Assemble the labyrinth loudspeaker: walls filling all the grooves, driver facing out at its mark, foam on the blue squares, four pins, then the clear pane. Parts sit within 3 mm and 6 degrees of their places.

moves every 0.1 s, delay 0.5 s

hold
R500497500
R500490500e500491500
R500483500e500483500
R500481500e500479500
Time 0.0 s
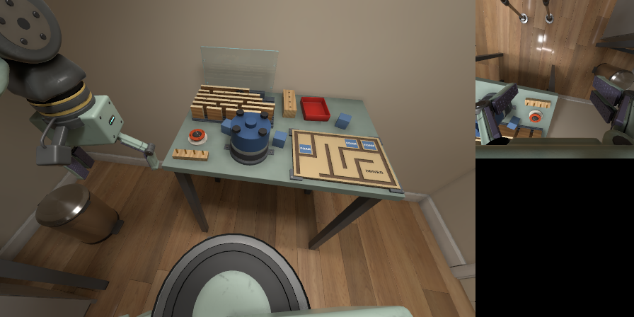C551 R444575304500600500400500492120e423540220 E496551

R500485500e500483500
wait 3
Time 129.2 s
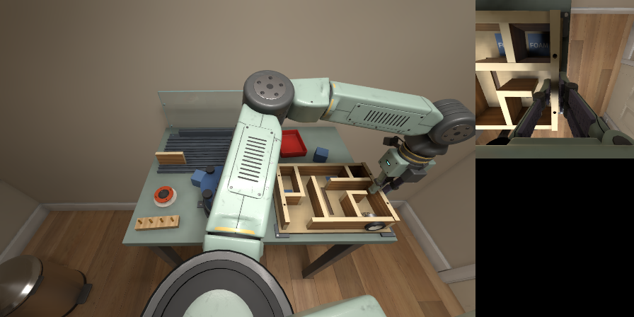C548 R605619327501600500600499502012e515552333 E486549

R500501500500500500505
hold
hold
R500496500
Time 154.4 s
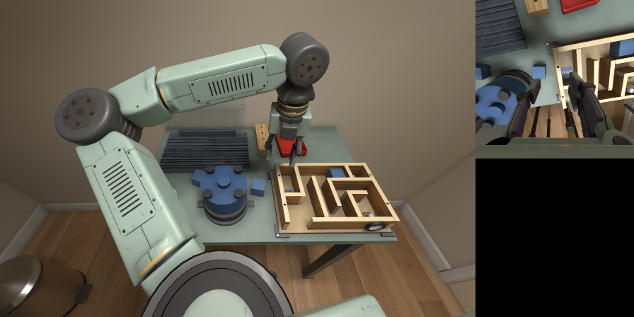C548 R523597335502600500598498482051e437553310 E486549

R500515500
R500507500
hold
hold
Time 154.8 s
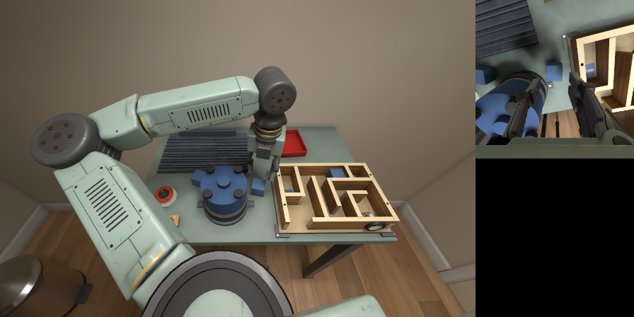C548 R518610334500600500598500479051e432561307 E486549

hold
hold
hold
hold
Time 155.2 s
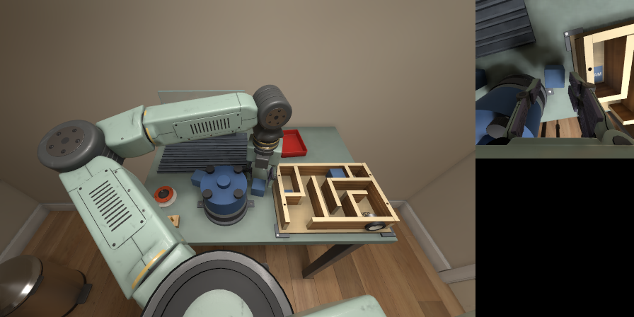C548 R518615334500600500598500479051e432562308 E486549

R500502500499499500500
R500505500499498500500
R500511500
R500515500
R500513500
R500509500
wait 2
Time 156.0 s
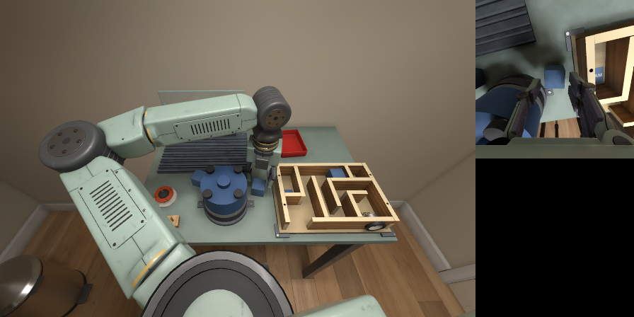C548 R518618334500600499598500481051e431563308 E486549

hold
R500500500500500500471
hold
hold
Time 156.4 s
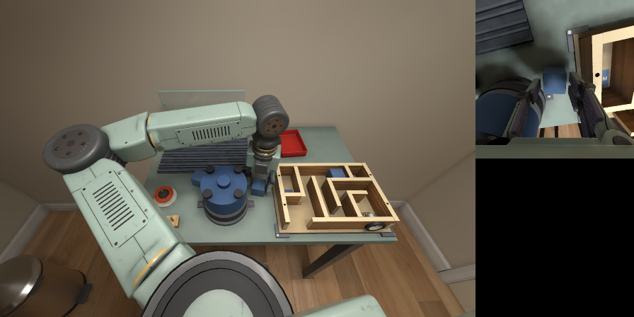C548 R518622334500600499598500481051e431565308 E486549

hold
hold
hold
hold
hold
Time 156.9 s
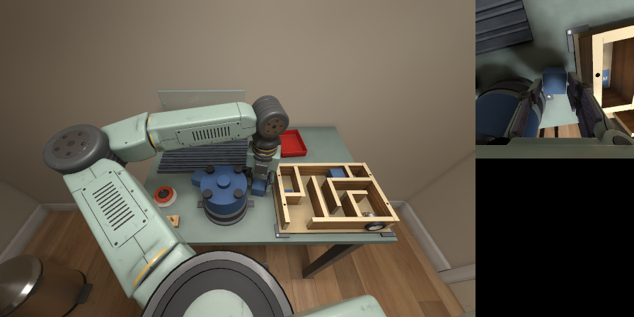C548 R518622334500600499598500481041e431565308 E486549

hold
hold
hold
hold
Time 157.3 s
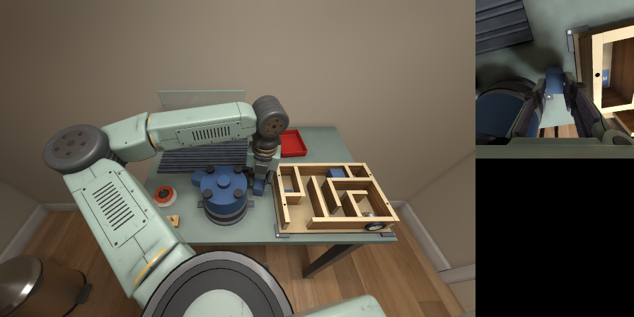C548 R518621334500600499598500481028e431565308 E486549

R500494500
R500486500
R500472500e501489499
R500462500500501500500e502486499
R501464500500508500500
R502474500499515500500
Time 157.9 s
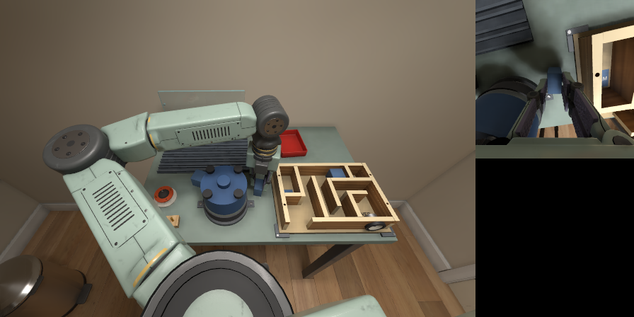C548 R518621334500600499598500481026e431565308 E486549

R503480500498519499500e504484499
R505482499498519499500e504482499
R507481498499520499500e506487502
R509483498499520499500
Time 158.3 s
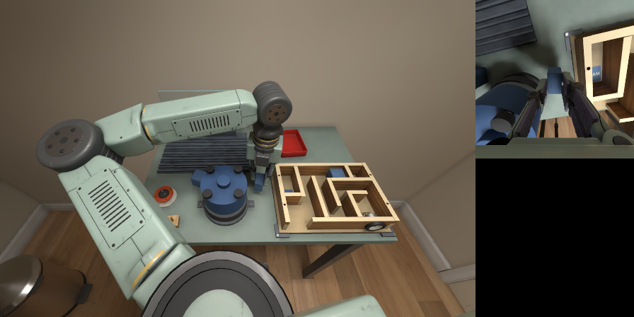C548 R518609334500600500598500480026e432560307 E486549

R511485499499519499500
R514486498499519499500e511491508
R516488497499520499500e511484505
R517490497499520499500e514488508
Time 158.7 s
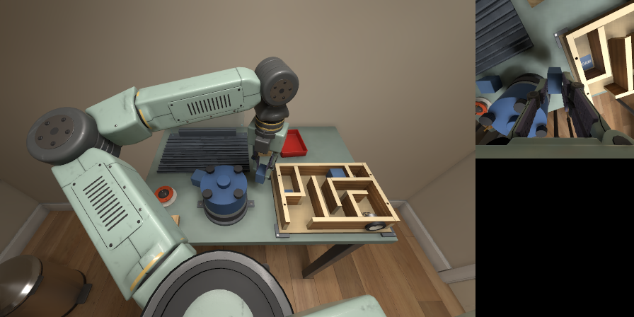C548 R519601334501600498589498455026e434554308 E486549

R517494497498519499500e515500513
R519497497498519498500e517504515
R519501497499519498500
R519505496499520499500
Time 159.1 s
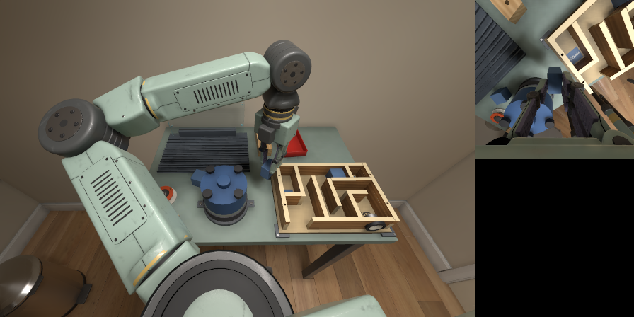C548 R524594333501600496573496432026e439550311 E486549

R517509496499520499500
R515511497499519499500e513504510
R512514498499519499500e509497505
R510515498499518499500e508500505
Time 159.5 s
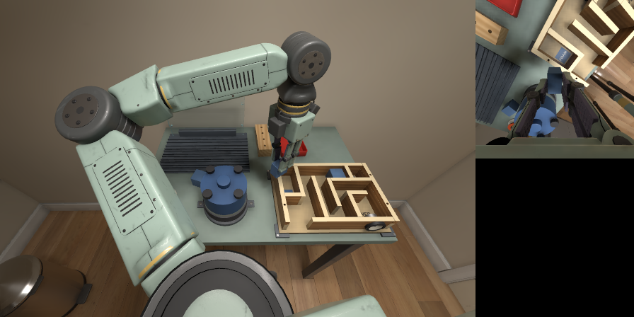C548 R532592332502600493552493415026e445551317 E486549

R506514499499515499500e505507505
R503512500499512499500
R502509500499509499500
R501506500500505499500
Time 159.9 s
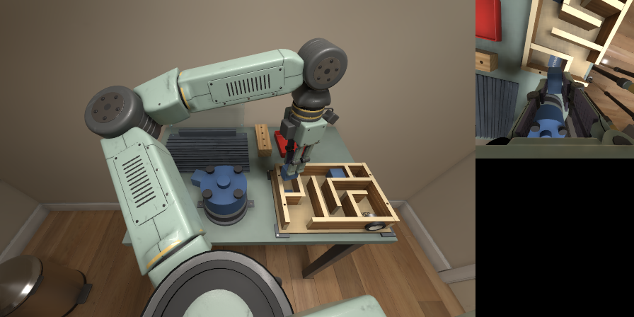C548 R538596330501600492526492404026e451552321 E486549

hold
hold
hold
hold
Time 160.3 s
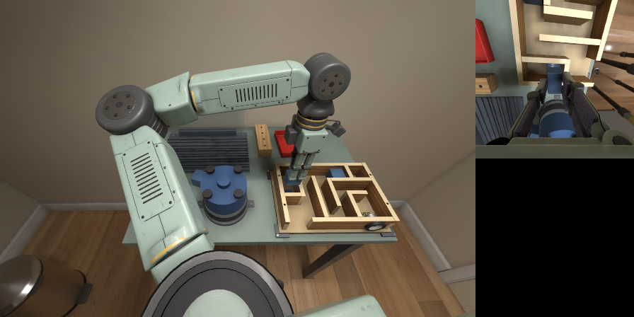C548 R541601330500599490505490401026e452555323 E486549

hold
hold
hold
R500506500
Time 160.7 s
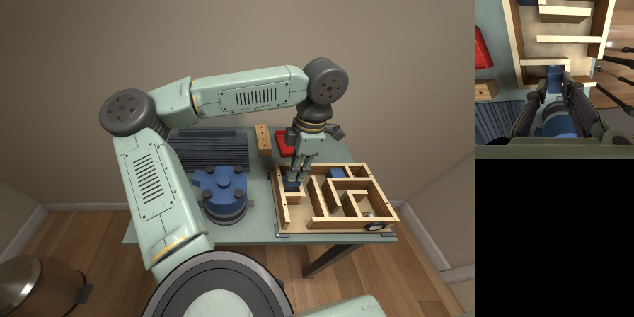C548 R541602330501600490503490401026e452556323 E486549

R500512501
R500520501
R500525501
R500525500
R499521499
R499514498
R500509498500500500500
hold
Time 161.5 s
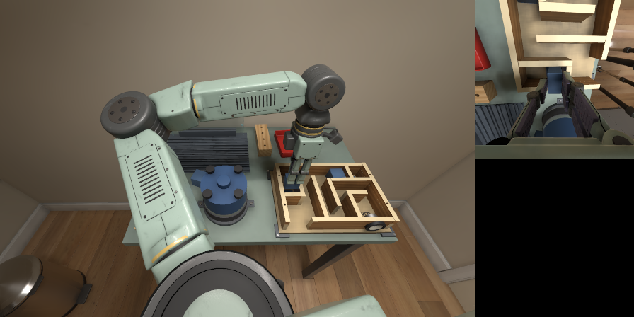C548 R541610330500599490503490401026e452559324 E486549

R500501499500500500510
hold
R500499500
R500496501
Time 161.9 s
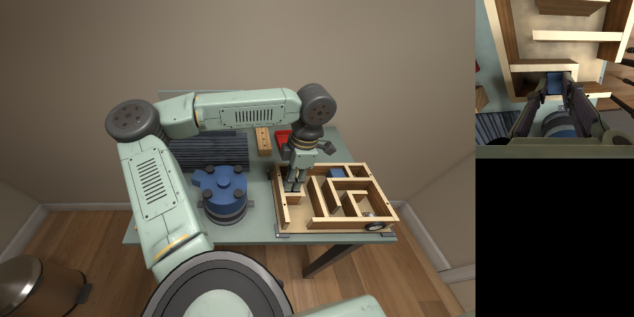C548 R541616330501599490502490401026e451562324 E486549

R500492502
R500488502500500500492
R500487501
R500491500
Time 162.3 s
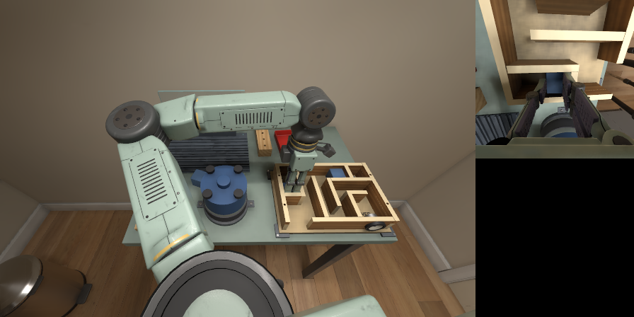C548 R541616330501599490503490401035e451563324 E486549

R500496500500500500523
hold
hold
hold
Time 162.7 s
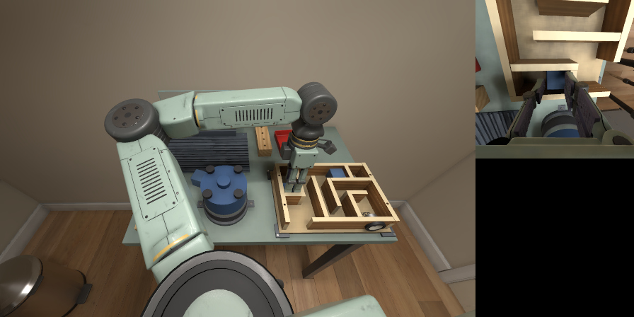C548 R541613330501599490503490401031e451561324 E486549

hold
hold
hold
hold
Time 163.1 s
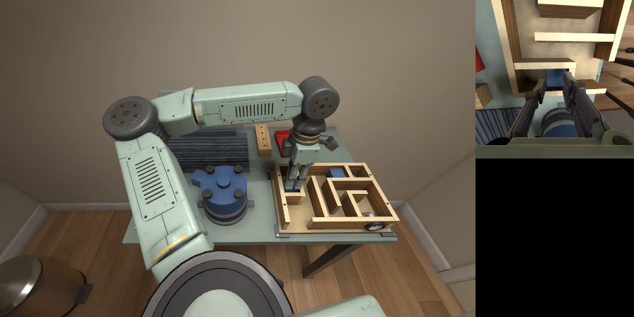C548 R541611330501599490503490401037e451560324 E486549

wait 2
R500494500
R499485500500501500500
R492473502501503500500
R482464505501504500500
R468464508501505500500e475475476
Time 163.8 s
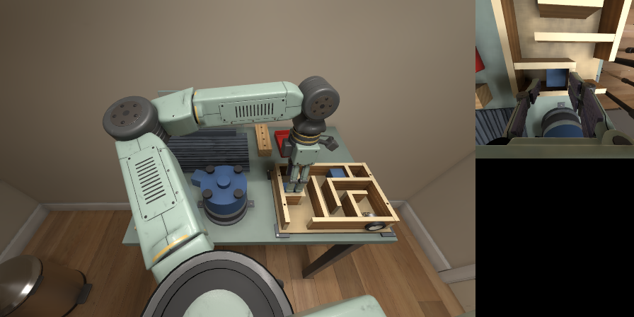C548 R541611330501599490503490401051e451560324 E486549

R456469510501506500500e468478469
R449476510502506500500e465489467
R445480511502506500500e464490462
R443484512502506500500e466493461
